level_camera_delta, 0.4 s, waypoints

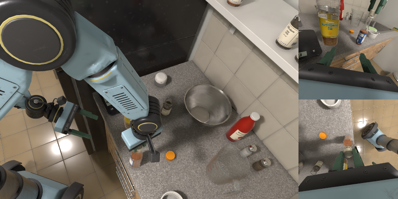R 44 623 238, -1 100 0, -84 -1 -55, 27. L -138 727 347, 93 34 -15, -16 0 -99, 74. Camera 817, 10 82 56, 99 -12 0

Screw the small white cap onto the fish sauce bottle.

R500507499500530500474 L501499500501500501500
